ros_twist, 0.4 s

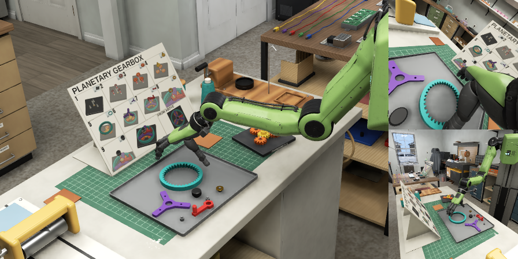R 645 -182 61, 0 0 -100, 100 -7 0, 96, tips 15 -31 113, 21 123 112, 4 124 114, -13 125 109. Base. Camera 153 1208 1060, 26 -82 -52, -96 -27 -6

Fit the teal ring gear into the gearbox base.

twist: {linear: {x: 0.011, y: 0.016, z: -0.046}, angular: {x: 0.00, y: 0.00, z: 0.03}}
gripper: {position: 0.096}
thumb: {thumb_x: 0.000, thumb_y: 0.000, thumb_z: 0.000}
index: {index_x: 0.000, index_y: 0.000, index_z: 0.000}
middle: {middle_x: 0.000, middle_y: 0.000, middle_z: 0.000}
ring: {ring_x: 0.000, ring_y: 0.000, ring_z: 0.000}
cmd_vel: {linear: {x: 0.000, y: 0.000}, angular: {z: 0.000}}
